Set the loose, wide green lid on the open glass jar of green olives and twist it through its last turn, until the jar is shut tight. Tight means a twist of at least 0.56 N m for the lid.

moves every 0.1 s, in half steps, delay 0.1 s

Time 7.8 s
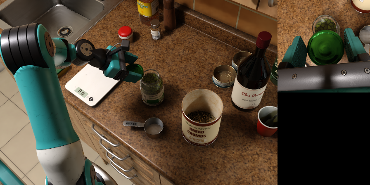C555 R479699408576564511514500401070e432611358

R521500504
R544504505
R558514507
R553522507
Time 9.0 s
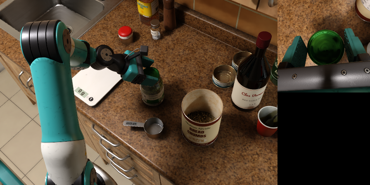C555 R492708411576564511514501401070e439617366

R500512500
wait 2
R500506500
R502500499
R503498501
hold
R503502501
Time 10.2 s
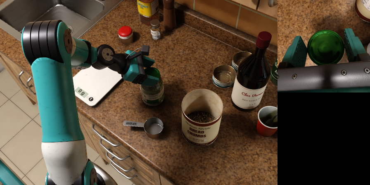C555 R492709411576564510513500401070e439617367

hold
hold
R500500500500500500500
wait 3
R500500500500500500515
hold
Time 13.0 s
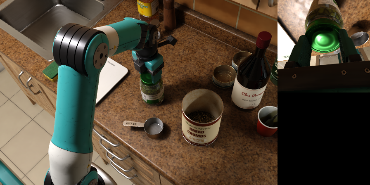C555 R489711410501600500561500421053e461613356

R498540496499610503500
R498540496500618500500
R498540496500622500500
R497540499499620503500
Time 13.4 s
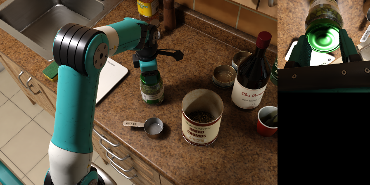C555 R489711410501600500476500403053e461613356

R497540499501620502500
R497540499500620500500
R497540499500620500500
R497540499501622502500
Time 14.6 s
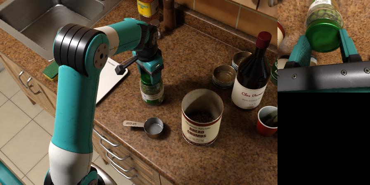C555 R489711410500600500454500589053e461613356

R500542500500618500500
R500540500500606500500
R500540500500584500500
R500540500500546500500
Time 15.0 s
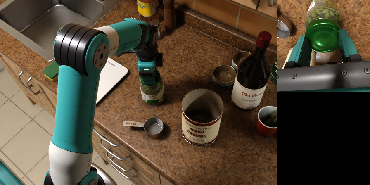C555 R489711410500600500528500596053e461613356

hold
hold
R499542498500514500500
R499544498500526500500
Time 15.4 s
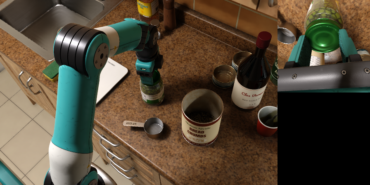C555 R489711410500600501535500594053e461613356

R499546498498534501500
R499548498498534501500
R498548496500534500500
R498548496500534500500
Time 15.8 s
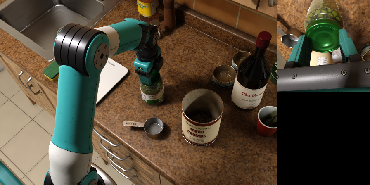C555 R489711410500600500550500587053e461613356

R501502502500500500500
hold
hold
hold
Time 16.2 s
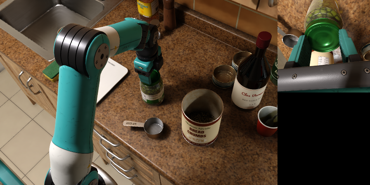C555 R489711410500600500550500587053e461613355

hold
R501514502
R501524502
R503532501
R503538501
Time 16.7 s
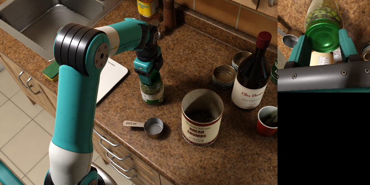C555 R489711410500600500550500587053e461613356

R503540501
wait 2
R500542500500506500500
R500544500499510498500
R499544498499512498500
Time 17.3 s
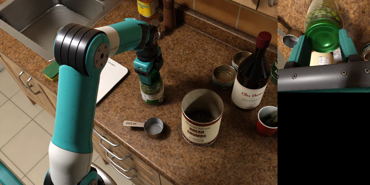C555 R489711410500600501551500586053e461613356

R499544498500512500500
R501546497500512500500
R501546497500512500500
R501546497500512500500
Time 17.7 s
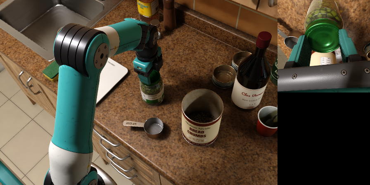C555 R489711410500600501555500583053e461613356

hold
hold
R499546498499510498500
hold
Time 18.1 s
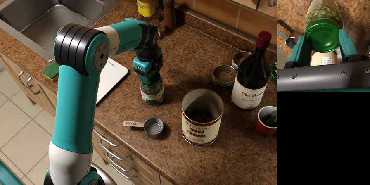C555 R489711410500600501557499582053e461613356

R498546496500512500500
R498546496500512500500
R498546496500512500500
hold
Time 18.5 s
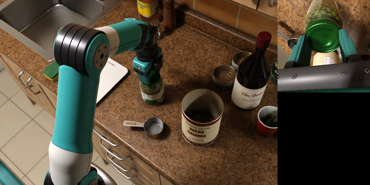C555 R489711410500600501561499579053e461613356

R499546498500508500500
hold
hold
R498516496
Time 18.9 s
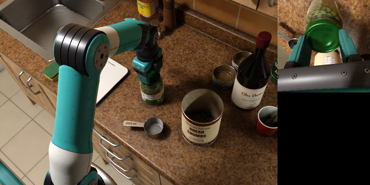C555 R489711410500600501562499578053e461613356

R498486496503506497540
R498460496523506488540
R499438498544504476535
R498438495556502469500
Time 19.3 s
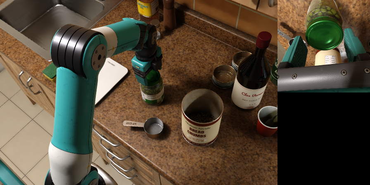C555 R489706410505599511563489576091e457608347

R497448493558500468500
R494454485556500469500
R488458479553500472500
R484466474542500477500
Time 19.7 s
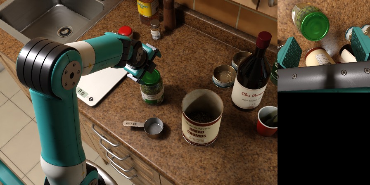C555 R488695407525584548557447563094e448600330

R485476472532500484500
R489488481517500490500
hold
hold
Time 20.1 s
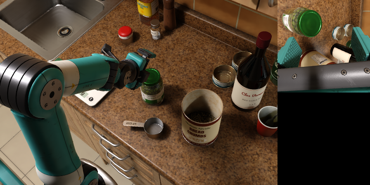C555 R485691403533570564551430551094e445599324

hold
hold
hold
hold
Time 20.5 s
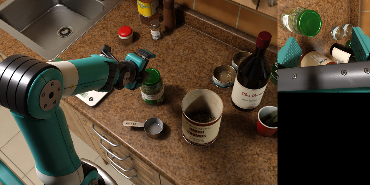C555 R485691403533570563551431551094e445599324

R500502500
hold
hold
hold
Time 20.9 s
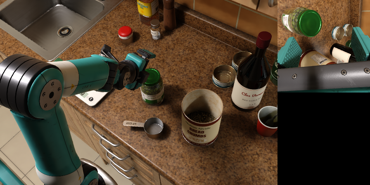C555 R485691403532570563551431551094e445599324

done
